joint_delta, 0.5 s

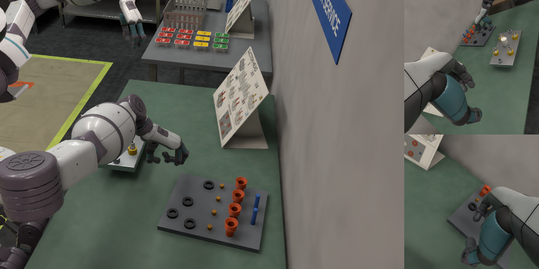R joints 133 29 -103 115 59 -74 87, 704 48 106, 0 -1 -100, 99 11 0, 26, tips 24 27 133, 24 92 139, 8 55 92. L joints 105 109 -53 110 126 -79 -39, 452 578 303, 0 0 -100, -71 71 0, 50, tips 21 -23 153, 30 -93 155, 6 -94 154. Torso joints 375. Base. Camera 888 -952 981, -6 81 -59, 99 12 6

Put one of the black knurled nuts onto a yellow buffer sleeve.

R474549480429482571418501t500498501i501500496m500500500 L500499502499500498501499t500500500i500500500m500500500 T499 B500500500
